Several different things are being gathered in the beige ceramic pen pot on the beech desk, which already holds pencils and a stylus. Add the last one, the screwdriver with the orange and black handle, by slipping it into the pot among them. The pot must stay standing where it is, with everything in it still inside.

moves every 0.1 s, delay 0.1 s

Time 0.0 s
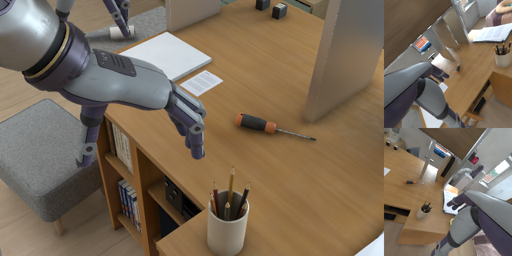C543 R485593342500600500595500533106t516488636i528615637m505616638r482616634 L454608433500600500405500468105t517512636i528385637m506384638r482384634

hold
Lm500501500
Lm500519500r501510502
Lm500542495r504541499
Lm500564476r506569479
Li500501500m500558461r505567459
Lr503540464
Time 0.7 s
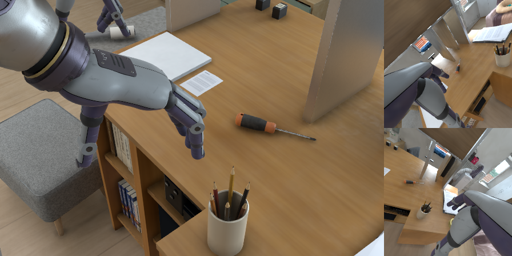C543 R485593342500600500595500533106t516488636i528615637m505616638r482616634 L454608433500600500405500468082t516512636i528385637m506441625r487442625

hold
Lr500505490
Li500501500r500503491
R501500494 L506503502500499500500t500494501i499509501
R503500485 L514507504499497499500t500489501i499514501
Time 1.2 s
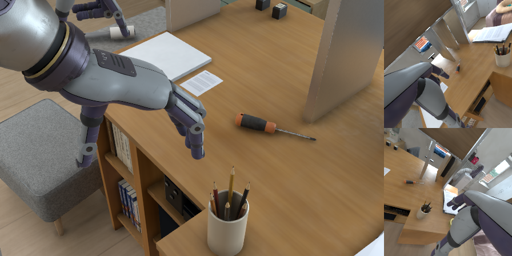C543 R485593342500600500595501533106t516488636i528615637m506616638r482616634 L454608433501600500405501468070t517512636i528387637m506463599r489469590

R505500477 L524511506498494498500t500487501i499514501
R505500473 L532515508497491497500t500488500i499512500
R507500470 L539519511496489497500t500489500i499509500
R506500469 L543521512496487496500t500495500i500503500
R506500470 L546523513495485495500t500495500i500503500
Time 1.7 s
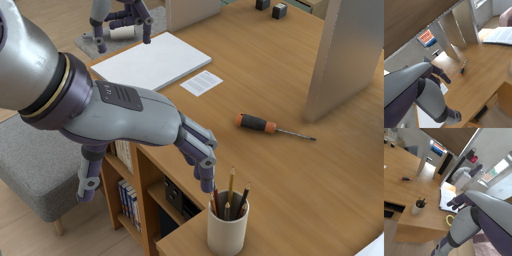C543 R488593328500600500595500533106t516488636i528615637m506616638r482616634 L470616438505600495411502454042t517493637i526407638m505463599r489469588

R505499473 L545523513495484495500t500498500
R504500480 L544524513495484495500t500489500i499512499m500502496r500501497
R503500487 L545524512495483494500t500501500i500501500m500500499r500500501
R501500495 L543524511495483494500t500491499i499508499m500501498r500501498
L542525511495483494500t500503500i501494500m500499502r500500501
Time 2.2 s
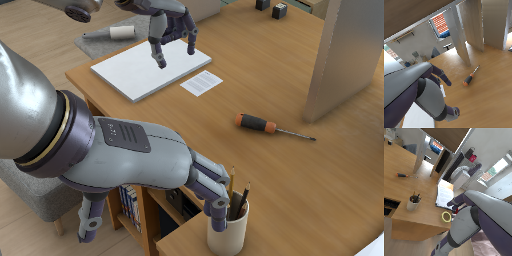C543 R491592317500600500595500533106t516488636i528615637m505616638r482616634 L495628444516598488430503429032t517488637i526413638m506464597r489470587

R500500500 L539524511495483494500
L538525511494483495500
L537527510494483495500i500498500
L535527509495483494500
L534530508495483494500
